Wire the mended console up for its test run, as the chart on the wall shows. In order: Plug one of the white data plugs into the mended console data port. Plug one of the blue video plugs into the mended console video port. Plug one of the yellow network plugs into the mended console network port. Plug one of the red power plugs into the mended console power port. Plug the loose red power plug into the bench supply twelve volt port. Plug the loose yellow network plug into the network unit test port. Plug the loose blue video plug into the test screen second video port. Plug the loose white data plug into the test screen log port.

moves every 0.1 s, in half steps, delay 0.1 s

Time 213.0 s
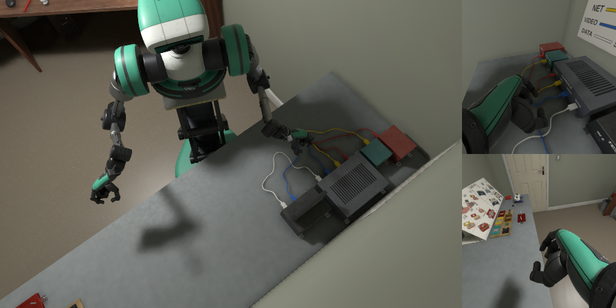C567 R361805328510577437401500485014t518527606i517568608m506543574r490540566l479539560e349816425 L562833391534582454419500441015t517474606i517432608m507456574r490460566l478461559e513825477

hold
hold
hold
hold
hold
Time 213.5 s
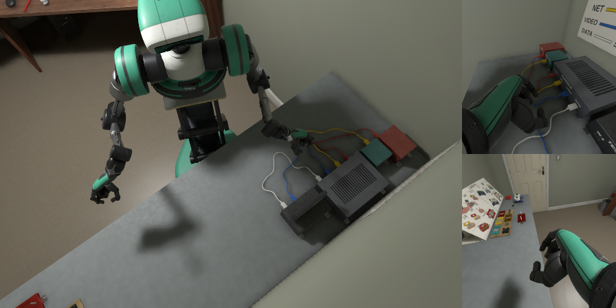C567 R361805328510577437401500485014t518527606i517568608m506543574r490540566l479539560e349816425 L562833391534582454419500441015t517474606i517432608m507456574r490460566l478461559e513825477

done
